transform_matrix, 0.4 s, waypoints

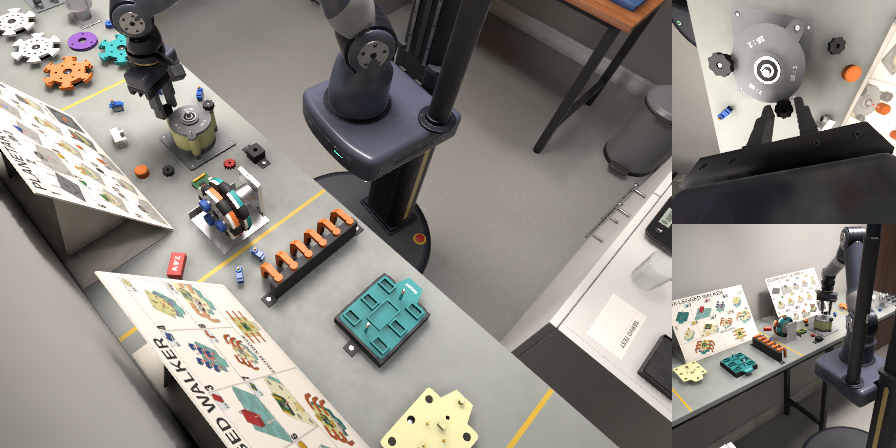R 463 -162 961, -1 0 -100, 83 55 0, 32. Base. Camera 627 627 1669, -35 -41 -84, -81 58 6
matrix: -0.553 0.833 -0.005 0.463 0.833 0.553 -0.001 -0.162 0.002 -0.005 -1.000 0.961; gripper: 0.032
base: 0.000 0.000 0.000

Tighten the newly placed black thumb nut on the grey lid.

matrix: -0.625 0.781 -0.007 0.463 0.781 0.625 -0.001 -0.162 0.003 -0.006 -1.000 0.960; gripper: 0.000
